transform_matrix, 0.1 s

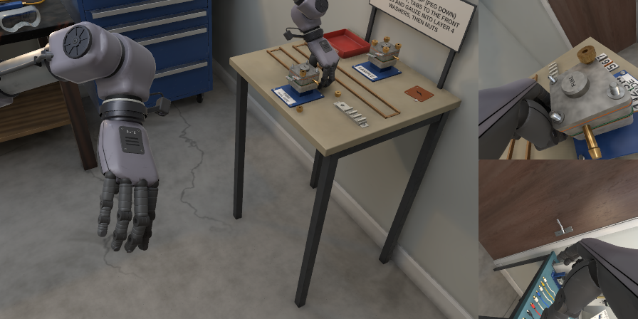R 339 -368 292, -13 -48 -87, 90 -42 10, 96, tips 15 -12 123, 26 105 124, 5 106 125, -16 106 122, -40 102 103. L 288 557 20, 0 0 -100, -95 31 0, 11, tips 14 -33 124, 22 -60 126, 5 -59 125, -11 -40 63, -27 -38 57. Base. Camera 701 -661 797, -37 65 -66, 86 52 3
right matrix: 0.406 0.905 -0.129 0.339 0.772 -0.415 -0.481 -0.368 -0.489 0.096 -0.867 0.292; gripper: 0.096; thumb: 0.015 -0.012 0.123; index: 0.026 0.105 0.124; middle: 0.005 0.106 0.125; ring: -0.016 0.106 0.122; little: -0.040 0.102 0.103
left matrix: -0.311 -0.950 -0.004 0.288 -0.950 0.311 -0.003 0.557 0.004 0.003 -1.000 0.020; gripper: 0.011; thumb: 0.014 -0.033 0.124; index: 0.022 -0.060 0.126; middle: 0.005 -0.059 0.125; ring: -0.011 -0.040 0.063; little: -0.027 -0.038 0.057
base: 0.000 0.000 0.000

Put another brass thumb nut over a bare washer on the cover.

right matrix: 0.406 0.905 -0.129 0.339 0.772 -0.415 -0.481 -0.368 -0.488 0.096 -0.867 0.292
left matrix: -0.310 -0.951 -0.001 0.290 -0.951 0.310 0.001 0.561 -0.001 0.002 -1.000 0.037; gripper: 0.000; thumb: 0.016 -0.046 0.120; index: 0.021 -0.049 0.123; middle: 0.005 -0.053 0.123; ring: -0.011 -0.040 0.061; little: -0.027 -0.038 0.055
